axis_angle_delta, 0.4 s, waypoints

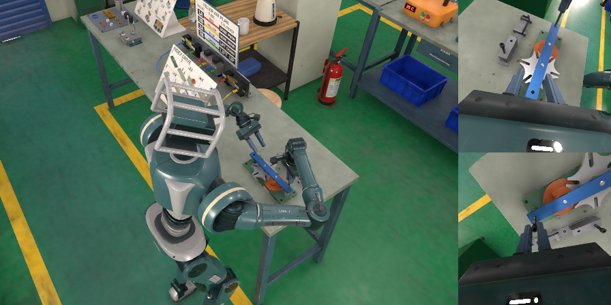R 459 -109 131, 0 0 -100, 26 97 0, 12. L 469 117 124, 14 -72 -68, -98 -17 -2, 41. Base. Camera -381 -817 1467, 40 54 -74, 82 -58 1

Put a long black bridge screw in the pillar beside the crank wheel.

right position: 0.0 0.0 -4.0; gripper: 0.0
left position: 0.0 0.0 0.0
base: 0.0 0.0 0.0
